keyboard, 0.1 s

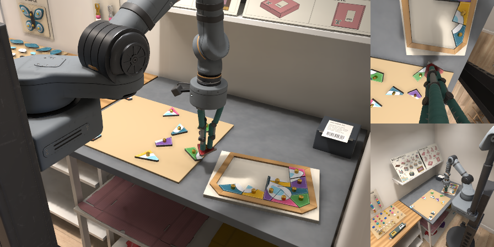R 67 581 876, -1 100 0, 43 0 -90, 11. Base. Camera 666, 1 50 86, 100 -1 0

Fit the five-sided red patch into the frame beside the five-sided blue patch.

> d14 f3 s18 e8 x11
